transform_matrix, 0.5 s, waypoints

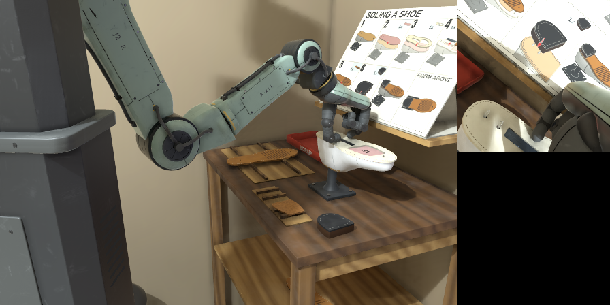R 456 -474 937, 4 -10 -99, 51 -85 10, 12, tips 23 33 128, 24 74 131, 8 54 76, -14 52 67. Camera -494 -342 1236, 93 16 -33, 16 -99 -3
matrix: 0.860 0.509 0.037 0.456 0.510 -0.855 -0.100 -0.474 -0.019 0.105 -0.994 0.937; gripper: 0.012; thumb: 0.023 0.033 0.128; index: 0.024 0.074 0.131; middle: 0.008 0.054 0.076; ring: -0.014 0.052 0.067

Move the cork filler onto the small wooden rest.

matrix: 0.860 0.509 0.038 0.441 0.510 -0.854 -0.102 -0.445 -0.019 0.107 -0.994 0.972; gripper: 0.007; thumb: 0.023 0.038 0.129; index: 0.024 0.076 0.131; middle: 0.008 0.052 0.087; ring: -0.014 0.049 0.078
